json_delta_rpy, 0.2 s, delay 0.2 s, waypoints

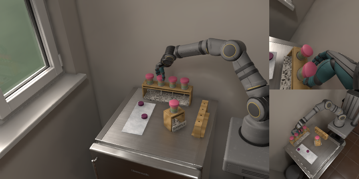R 588 -258 155, 0 0 -100, 71 -71 0, 52, tips 13 6 105, 18 71 105, 3 70 105. Base. Camera 177 933 906, 37 -75 -55, -92 -39 -8

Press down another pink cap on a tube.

{"arm": {"position": {"x": 0.3, "y": -0.5, "z": -0.5}, "rotation": {"roll": -0.2, "pitch": -0.1, "yaw": 0.0}, "grip": 0.52, "thumb": {"thumb_x": 0.0, "thumb_y": 4.6, "thumb_z": 0.0}, "index": {"index_x": 0.0, "index_y": -5.8, "index_z": 0.0}, "middle": {"middle_x": 0.0, "middle_y": -5.8, "middle_z": 0.0}}, "base": {"forward": 0.0, "left": -0.2, "turn_left": 0.0}}
